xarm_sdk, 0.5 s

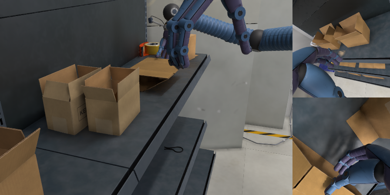R 508 -856 893, 64 48 -60, -48 -36 -80, 40, tips 15 12 144, 23 66 142, 6 68 142, -10 68 137. L 827 -33 1137, 0 0 -100, -100 0 0, 116, tips 15 27 139, 23 -111 142, 6 -111 142, -11 -111 137. Camera 1108 326 1248, -37 -84 -39, -91 41 -2
right.set_servo_cartesian([508.1, -856.1, 893.5, -126.8, 0.1, -53.3])
right.set_gripper_position(295)
right.move_thumb(15.3, 11.7, 144.1)
right.move_index(22.9, 65.9, 142.5)
right.move_middle(5.9, 68.0, 142.0)
right.move_ring(-10.4, 68.5, 137.5)
left.set_servo_cartesian([827.0, -33.2, 1137.5, 179.9, 0.1, -90.0])
left.set_gripper_position(850)
left.move_thumb(15.1, 26.8, 138.8)
left.move_index(23.1, -110.9, 142.1)
left.move_middle(6.0, -110.8, 142.1)
left.move_ring(-10.6, -111.5, 137.5)

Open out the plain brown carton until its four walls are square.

right.set_servo_cartesian([554.4, -814.4, 883.1, -116.5, 0.2, -53.5])
right.set_gripper_position(181)
right.move_thumb(14.4, 16.2, 144.4)
right.move_index(22.9, 54.1, 142.5)
right.move_middle(5.8, 58.2, 142.0)
right.move_ring(-10.3, 58.7, 137.5)
left.set_servo_cartesian([826.9, -33.0, 1137.5, 179.9, 0.1, -90.0])
